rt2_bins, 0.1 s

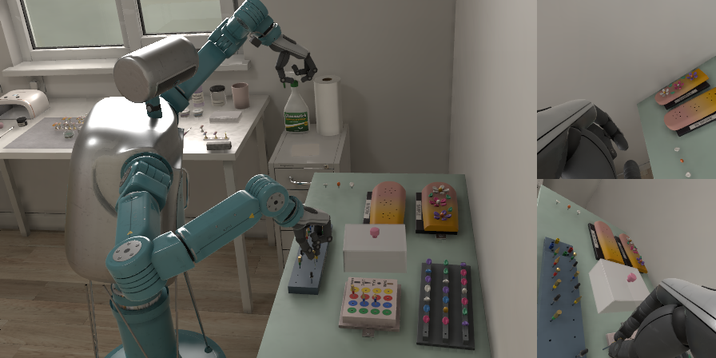R 480 -387 112, 5 3 -100, 88 46 6, 0, tips 15 36 125, 17 51 126, 6 43 70. L 520 83 337, 0 0 -100, -100 -1 0, 8, tips 18 -31 106, 18 -63 108, 6 -43 74. Base. Camera 342 -1530 879, 4 89 -45, 99 -9 -9

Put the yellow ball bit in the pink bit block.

0 144 120 128 128 128 128 255 128 128 128 128 128 128 128 128 128 128 128 128 128 128 128 235 128 128 128 128 128 128 128 128 128 128 128 128
